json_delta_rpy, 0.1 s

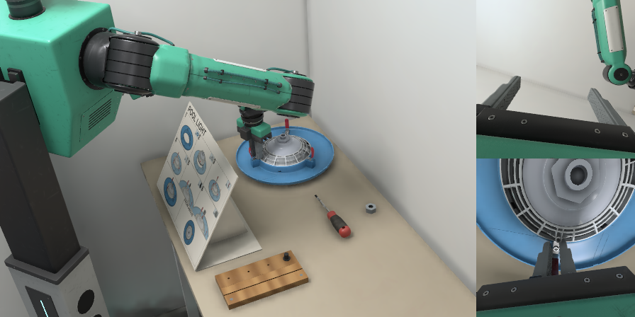R 557 -249 48, 0 -1 -100, -35 -94 1, 13. L 412 -59 407, 57 -78 27, 14 -23 -96, 110. Base. Camera -864 -1083 1202, 69 44 -58, 47 -88 -10

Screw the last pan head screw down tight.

{}
